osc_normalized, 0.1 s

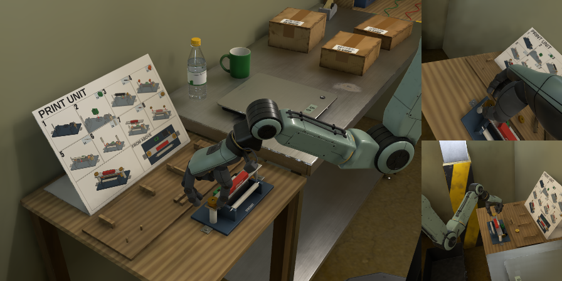R 642 -31 46, 0 -1 -100, 90 -43 0, 36, tips 19 27 149, 31 82 150, 8 82 150, -13 48 80. Base. Camera 815 840 813, -17 -81 -56, -98 22 -2

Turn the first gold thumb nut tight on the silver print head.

[0.015, 0.004, 0.001, 0.000, 0.000, 0.000, 0.63, 0.007, 0.011, 0.000, 0.000, 0.000, 0.000, 0.000, 0.000, 0.000, 0.000, 0.000, 0.000, 0.000, 0.000, 0.000]
